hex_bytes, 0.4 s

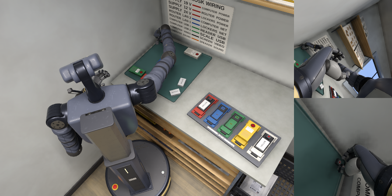R -46 1120 1372, 27 91 32, -77 0 63, 17, tips 15 25 124, 15 69 125, 6 43 74, -10 40 66, -22 39 59. L -377 872 792, 87 -38 -31, -18 34 -92, 52, tips 15 -14 124, 21 -80 125, 4 -80 125, -12 -81 122, -27 -83 109. Base. Camera 1154, -12 80 58, 99 15 0

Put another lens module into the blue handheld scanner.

8377FD884800800800D3780080080080080080080080080080080080080080080080080080080080080075C800800800800800800800800800800800800800800800800800800
